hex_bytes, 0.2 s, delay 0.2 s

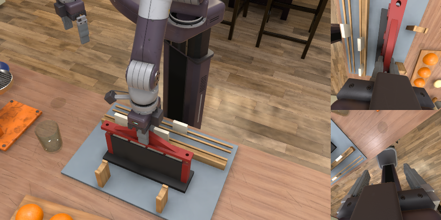R -284 633 924, 0 100 0, -66 0 76, 94. L -44 720 560, 0 100 0, -41 0 -91, 17. Base. Camera 892, 1 74 67, 100 -1 0

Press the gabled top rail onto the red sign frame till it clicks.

8077FC802800800800000800808804800800800FFF800800800
